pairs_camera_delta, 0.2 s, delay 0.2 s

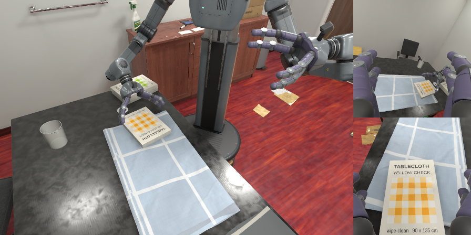R -164 -12 1074, 45 90 1, -79 40 -47, 151, tips 22 -114 157, 22 114 160, -22 114 160, -22 -114 160. L 257 -172 624, -98 16 -8, -18 -83 53, 151, tips 22 88 176, 22 -88 176, -22 -88 176, -22 88 176. Camera 784, 0 -76 -65

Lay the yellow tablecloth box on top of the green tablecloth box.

R: position x=+4 y=+31 z=+18 rotation rx=+0.0 ry=+0.4 rz=+0.3 thumb thumb_x=+0 thumb_y=+5 thumb_z=+4 index index_x=+0 index_y=-7 index_z=+4 middle middle_x=+0 middle_y=-7 middle_z=+3 ring ring_x=+0 ring_y=+7 ring_z=+3 | L: position x=+0 y=+0 z=+0
